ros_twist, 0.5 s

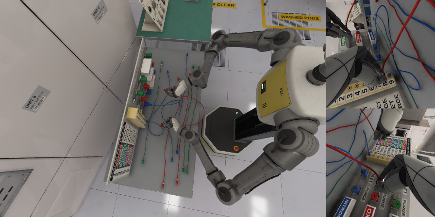R 651 -46 951, 84 -20 -50, 23 97 0, 0, tips 17 39 135, 19 62 136, 7 48 68, -11 47 60. L 652 182 859, 84 22 -50, -25 97 0, 0, tips 17 -39 135, 17 -61 136, 7 -48 68, -11 -46 60. Base. Camera 546 369 1877, 12 -29 -95, -98 -16 -7

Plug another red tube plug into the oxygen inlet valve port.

right_twist: {linear: {x: 0.132, y: 0.144, z: -0.021}, angular: {x: 0.00, y: -0.01, z: 0.40}}
right_gripper: {position: 0.000}
right_thumb: {thumb_x: 0.000, thumb_y: 0.000, thumb_z: 0.000}
right_index: {index_x: 0.000, index_y: 0.000, index_z: 0.000}
right_middle: {middle_x: 0.000, middle_y: 0.000, middle_z: 0.000}
right_ring: {ring_x: 0.000, ring_y: 0.000, ring_z: 0.000}
left_twist: {linear: {x: 0.139, y: -0.037, z: -0.023}, angular: {x: 0.01, y: -0.01, z: -0.41}}
left_gripper: {position: 0.000}
left_thumb: {thumb_x: 0.000, thumb_y: 0.000, thumb_z: 0.000}
left_index: {index_x: 0.000, index_y: 0.000, index_z: 0.000}
left_middle: {middle_x: 0.000, middle_y: 0.000, middle_z: 0.000}
left_ring: {ring_x: 0.000, ring_y: 0.000, ring_z: 0.000}
cmd_vel: {linear: {x: 0.000, y: 0.000}, angular: {z: 0.000}}
